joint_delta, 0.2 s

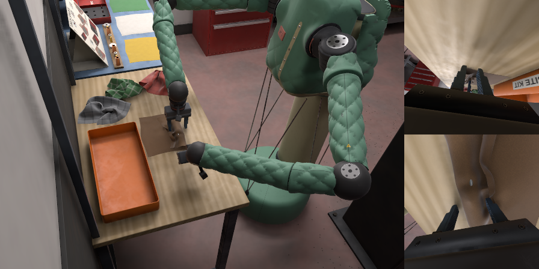R joints 89 21 -111 106 -98 70 -3, 663 65 867, 0 0 -100, 100 0 0, 63. L joints 69 66 -89 110 109 -52 -60, 677 275 898, -1 -62 -78, 100 0 -1, 24. Torso joints 734. Base. Camera 966 1176 2011, -25 -65 -72, -95 31 5

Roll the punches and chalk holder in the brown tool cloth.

R499500500499502500498499 B500500500
